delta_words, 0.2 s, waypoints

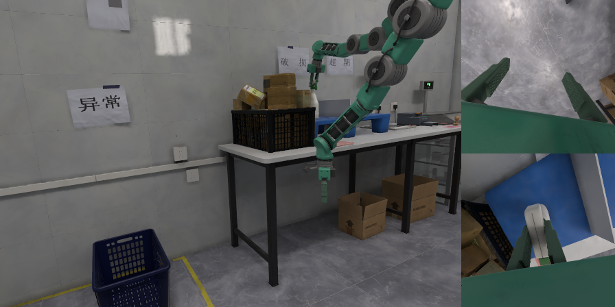R 586 -93 1969, -8 94 33, 97 0 25, 24. L 404 440 1179, 0 100 0, 34 0 94, 104. Base. Camera 1047, -1 18 98, 100 5 0

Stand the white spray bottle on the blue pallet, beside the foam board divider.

R right 0 tipaway 0 close 23 L away 1 B500500500
